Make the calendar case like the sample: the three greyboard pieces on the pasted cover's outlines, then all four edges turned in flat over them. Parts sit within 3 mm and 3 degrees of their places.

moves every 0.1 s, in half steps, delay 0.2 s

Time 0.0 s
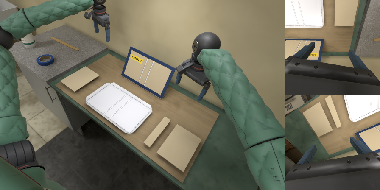C548 R556626374500600500434500575110e572590249 L446627477500600500434500575110e339606418

R500498496 L500496496
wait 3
Re502502516 L499498497e510494506
Le510492508
hold
Re505498515 Le510490506
Re505496515 Le510488506
Re507492516 Le510484508
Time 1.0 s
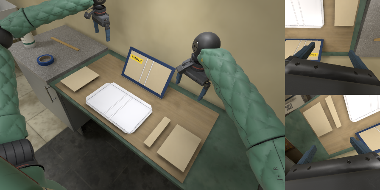C548 R556627374500600500434500575110e573588249 L446628477500600500434500575110e338605419

R500500496e507494516 L500498496e509488510
Re507490516 Le508484507
Re507490516 Le508484507
Re507488516 Le507482509
Re509488516 Le507480509
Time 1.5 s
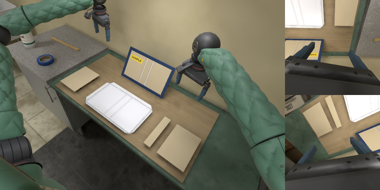C548 R556627374500600500434500575110e575584248 L446628477500600500434500575110e337601419

Re509486516 Le507478509
Re509486516 Le507478509
Re509484516 Le507476509
Re509482516 Le507474509
Re509482516 Le507474509
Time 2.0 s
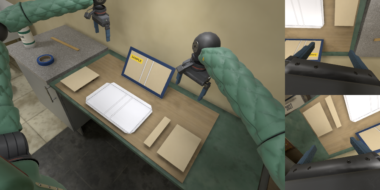C548 R556627374500600500434500575110e577578248 L446628477500600500434500575110e335597420

R499498497e509482516 Le507474509
Re510484517 L500498496e509474510
Re510482517 Le509470510
R501498496e510480517 Le507470509
Re509480516 Le509470510
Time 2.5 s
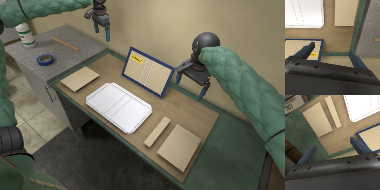C548 R556627374500600500434500575110e579571249 L446628477500600500434500575110e333590422

Re508480518 Le509470510
Re508484518 Le511470511
Re508484518 Le512470509
Re508484518 Le512470509
Re507484520 Le512470509
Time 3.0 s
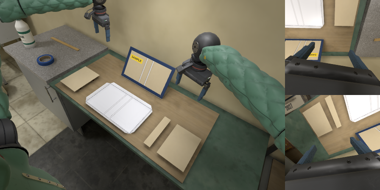C548 R556627374500600500434500575110e581565249 L446628477500600500434500575110e332584423

Re507482520 Le512468509
Re507482520 Le513466510
Re507482520 Le513466510
Re507482520 Le513466510
Re506482522 Le513464510
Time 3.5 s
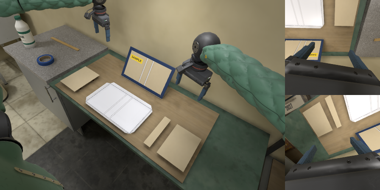C548 R556627374500600500434500575110e583558250 L446628477500600500434500575110e331577424

Re506482522 Le515464510
Re506482522 Le515464510
Re506484522 Le516462509
Re506484522 Le518460509
Re506484522 Le518462509
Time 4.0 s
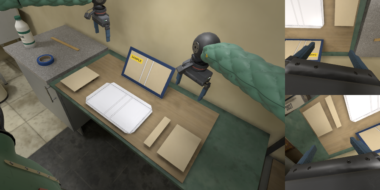C548 R556627374500600500434500575110e585551251 L446628477500600500434500575110e330569424

Re504484521 Le518464509
Re504484523 Le520464510
Re504486523 Le520462510
Re504486523 Le520462510
Re504486523 Le520462510
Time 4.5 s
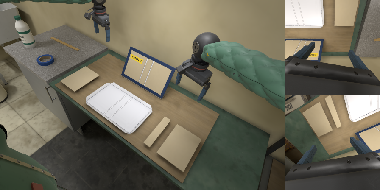C548 R556627374500600500434500575110e587545253 L446628477500600500434500575110e330561425

Re504484523 L500494496e522462511
Re504486523 Le522460511
Re504488523 Le523460512
R499496497e504486523 Le523460512
Re502486522 Le523460512
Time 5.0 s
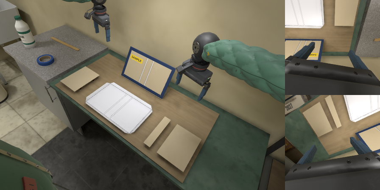C548 R556627374500600500434500575110e588539255 L446628477500600500434500575110e331552426

R500496496e502490522 Le523464512
Re501494520 L499494497e524470510
Re501496520 Le524472510
Re501496520 Le524474510
Re501496520 Le524474510
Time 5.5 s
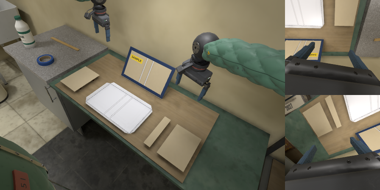C548 R556627374500600500434500575110e589534256 L446628477500600500434500575110e332545427

Re501500520 Le524478510
Re499502519 Le524478510
Re499502519 Le524480510
L500494496
R499494497e500504517 Le522486509
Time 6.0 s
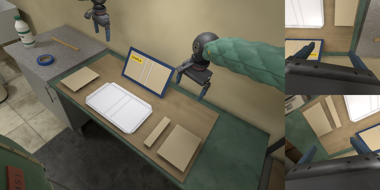C548 R556627374500600500434500575110e589531257 L446628477500600500434500575110e332541428

Re500508517
hold
hold
hold
hold
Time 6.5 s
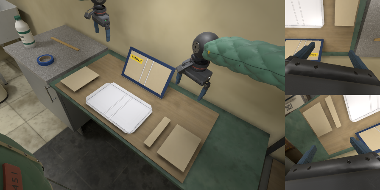C548 R556626374500600500434500575110e590530258 L446628477500600500434500575110e333540428

R494512493500498500460
R485534490500496500460
R474562485500494500460e500534528
R464586481500490500460e499544534
R458602481502488501481e500556539
R453614477502488501500
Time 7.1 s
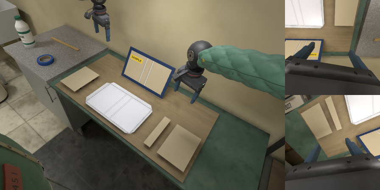C548 R552638372500600500430500572070e590535260 L446628477500600500434500575110e333540428

R453614477500488500500
R449618475500488500500
R454606480500488500500e490566548
R461596480502490501500
R466578482503492499500
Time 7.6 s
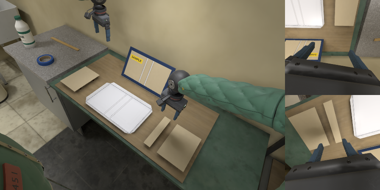C548 R540669367500600500423500564062e590550269 L447628477500600500434500575110e333540428

R472562484501494498500
R480542490500494500500
R488526491
R496512494
hold
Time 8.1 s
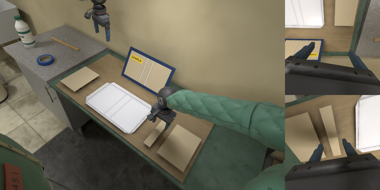C548 R533684365500600500419500559062e589560273 L446628477500600500434500575110e333540428

hold
hold
hold
R499496497
R498494495
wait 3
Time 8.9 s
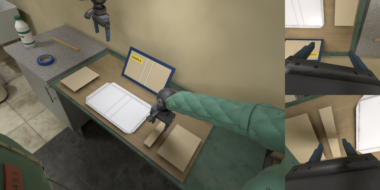C548 R533684364500600500419500559062e589560273 L446628477500600500434500575110e333540428

R501512496
R501530496
R499542497
R498544499e490536524
R501538498e491528522
R499528497e490526520
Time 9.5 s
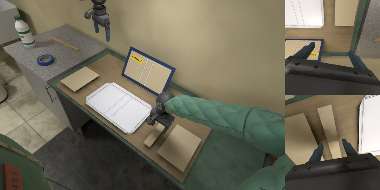C548 R533692364500600500419500559062e588565275 L446628477500600500434500575110e333539428

R500514496e496520511
R501500498e496514509 Le521490506
hold
hold
R500498496500500500471
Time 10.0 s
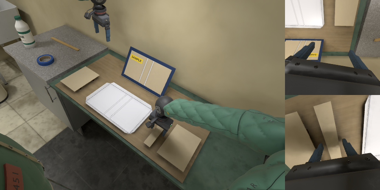C548 R533696364500600500419500559062e588567276 L446627477500600500434500575110e333539428

R499498497
hold
hold
R499494497
R490480503
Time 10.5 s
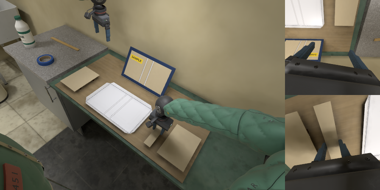C548 R533696364500600500419500559039e588567276 L446628477500600500434500575110e333539428

R478466513501500498493
R450468534501500498504
R425482554 L497496497
R410494563e449522585
R406498568e439526592
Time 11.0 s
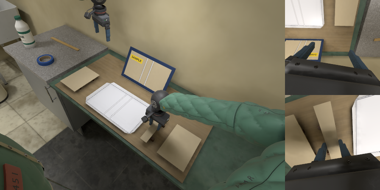C548 R524691371501600500420501559039e583566284 L446627477500600500434500575110e333539428

R406498568e437526589
R406500568e434532585
R408500564502500501500e431532582
R410500563
R410504563
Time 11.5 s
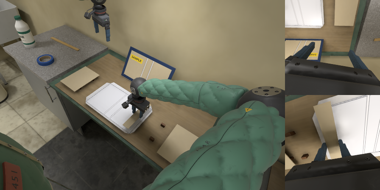C548 R500692390501600500419501559039e568570305 L446628477500600500434500575110e333539428

R412510564
R422518555
R436520546
R456516530
R474508517
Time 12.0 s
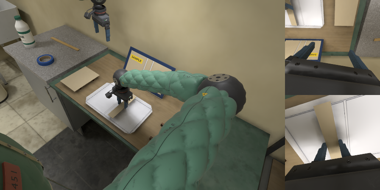C548 R479696405500600500420501559039e551578321 L446628477500600500434500575110e333539428

R489502506
hold
R499498497
hold
hold
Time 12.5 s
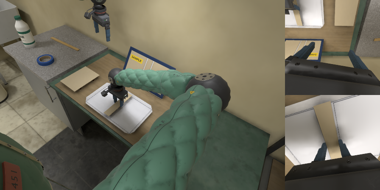C548 R475697408500600500419500559039e548580323 L446627477500600500434500575110e333539428

hold
R501506496
R501514496
R501516496
R501510498
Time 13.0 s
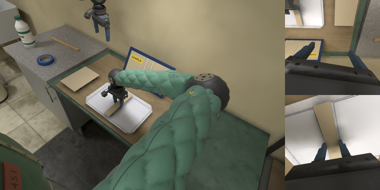C548 R475699408500600500419500559039e547582324 L446628477500600500434500575110e333539428

R499504497
R499502497
hold
hold
hold
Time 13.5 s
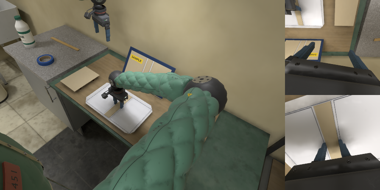C548 R475702408500600500419500559039e547583324 L446627477500600500434500575110e333539428

R500496496500500500510 L500496496500500500460
R500496496500500500509 L500496496500500500460
L500496496500500500460
L499496497500500500460
L499496497502500501460
L500496496502500501462
L500494496500500500500
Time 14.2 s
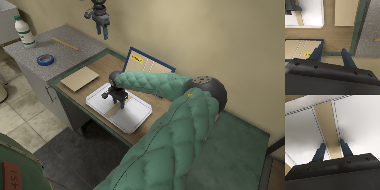C548 R475701408500600500419500559048e547583324 L446628477500600500434500575042e333539428

hold
R501486498 L503498493501502496500
R501466498e496488505 L512502486503504493500e508516507
R501454498498508506500e505490498 L527508476504506484500e499536508
R501458496493522519500e519512484 L541514467504510474500e491552507
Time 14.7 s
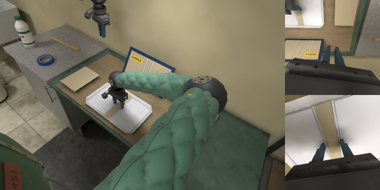C548 R475700408500600500419500559048e547581324 L447628477501600501434500576014e332540428

R503476493489534528500 L552522461507514466500e486560503
R504486495487542533500 L562526452509518461500e480566501
R502492494486544535500 L567526445513520458500e481564499
R500492494484546535500 L566526442515520457500e482554497
R499492493483546532500 L561528440517520457500e486546497
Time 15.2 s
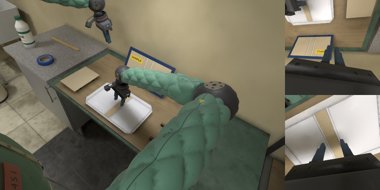C548 R476693408480598494438491578048e556587315 L460633468527596505445512583014e325555427

R497484497483548532500 L556528441519520458500
R497482497484548530500 L549528442520518461500
R499480497483548527500 L541526445519516464500
R501478496483550527500 L531524450518514471500
R501476496481550527500 L524520456517512474500
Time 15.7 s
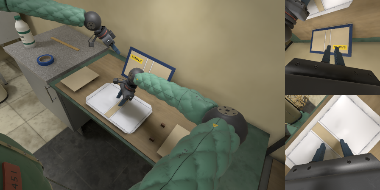C548 R476690407451587495478493597048e563599305 L474641454560579511465513593014e320564425

R501476496481550527500 L518516460515510478500
R503472497481550525500 L512516464513508484500
R506474496481550525500e519524464 L508516469514508486500
R510472496481550525500e520518465 L506514470513506488500
R513472494481552525500e521516463 L502512473513506488500
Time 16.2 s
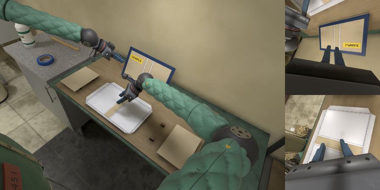C548 R477685407433574508523510597048e570605294 L479647445575564515475506597014e319568424

R515474495481552525500e522512461 L501514475513504490500
R517474494482550523500e521506463 L501512477513504490500
R521476491482552523500e523500464 L497514475513504490500
R522476487482550523500 L494512476513504490500
R525476486482550523500 L493512475514504493500
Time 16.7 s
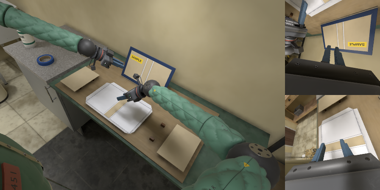C548 R480679406427561530558534574048e578604282 L480651439582555518480497598014e318572423

R530478484482552523500 L489516474516504493500
R532482480483552521500 L487516473516502493500
R536484475485552522500 L482520475518502492500
R536486474487552523500 L477520476520502493500
R540488469487552523500 L466524471524502494500
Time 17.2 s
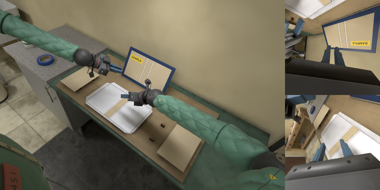C548 R488674403434554553575556535048e586590275 L477655433586547522482486597014e315577421

R542490465487552521500 L456528470529502499500
R544494460490552520500 L439534469534500501500
R549498453492554520500 L423540471539498505500
R552502445492554520500 L409542474540498507500
R555504438494554521500e523516453 L398540481540496512500
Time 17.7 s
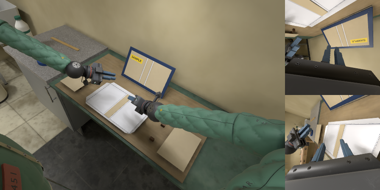C548 R499673394455549574568573493048e587564277 L465664427587538532483462591014e308578417

R556506430497554523500e538564416 L394540486541494516500
R558512420500554522500e542588394 L392538491539492520500
R558514413501556520500e533608384 L389536497539492522500
R557516406503556519500e526614375 L384534503536492523500
R555520399506556517500e515606381 L384534505533492524500
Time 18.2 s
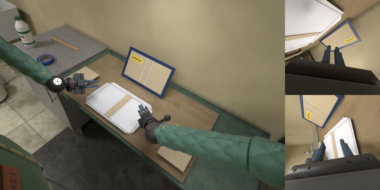C548 R514675377486546588541583463048e596577254 L439675423580535549487431571014e298573410

R557522389510556519500e507596380 L382532509535492527500
R556524382513556516500e497592383 L383528512535492527500
R553528373516556515500e490592380 L387528513532490528500
R548526370518552514500e483580386 L394522512528490526500
R545526371519548512500e477572390 L403520511525492523500e486494486
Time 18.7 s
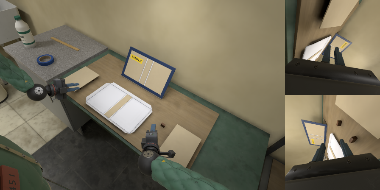C548 R528681349523541588507590456048e597602222 L409683426569534564501411546014e292567404

R536520387519542507500e477556411 L420514511522494520500
R527518405515534506500e480544432 L435512511519494516500
R519512430511524504500e484528453 L452510507512496513500
R515510452507518503500e489520468 L466506504507496509500
R507504473506510502500e493512486 L480500501505498504500
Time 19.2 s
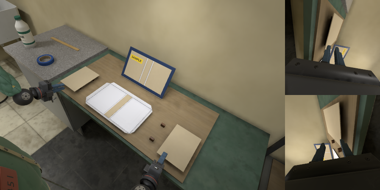C548 R537687320552533579484595471048e592615199 L387688429558531575516405527014e289565401

R503502486 L492500499504498501500
hold
hold
hold
hold
